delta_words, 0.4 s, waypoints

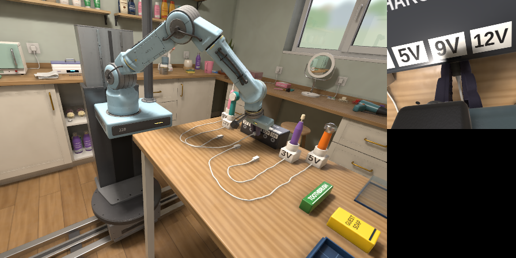R 288 321 710, 31 92 23, 58 0 -81, 11. Base. Camera 366, 3 42 90, 100 -8 0

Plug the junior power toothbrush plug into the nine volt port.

R tipaway 0 open 10 B500500500
